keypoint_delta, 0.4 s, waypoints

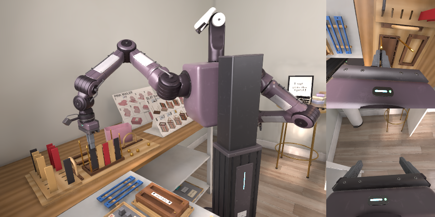R 608 547 1293, 40 73 55, 81 0 -59, 110. L -351 387 801, 0 100 0, -72 0 69, 5. Base. Camera 542, -2 27 96, 100 6 0

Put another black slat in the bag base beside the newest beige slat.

R500500500 L501510500503501497496501504 B500500500
